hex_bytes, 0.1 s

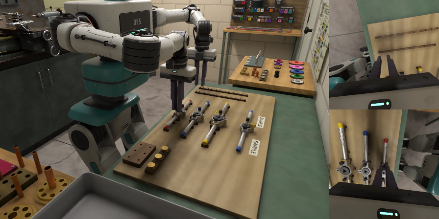R 48 412 850, 0 100 0, -86 0 50, 12. L 171 405 1107, 0 100 0, 90 0 -43, 21. Base. Camera 483, 0 45 90, 100 0 0

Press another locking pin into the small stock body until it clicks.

7FD8058198008008DDF3F800800800800800800D64800800800
